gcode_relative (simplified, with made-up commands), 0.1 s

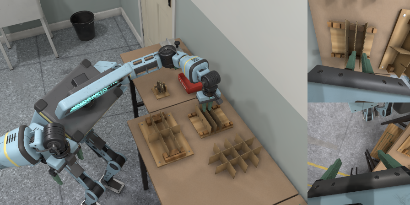R 312 -299 333, 0 0 -100, 0 100 0, 110. L 583 390 130, 0 0 -100, -70 -72 0, 18. Base. Camera 912 -611 1323, -37 56 -74, 86 51 -4

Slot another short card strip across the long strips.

T2 G91 G1 X3.3 Y3.8 Z-0.6 A0.0 B0.0 C1.6 S18.4
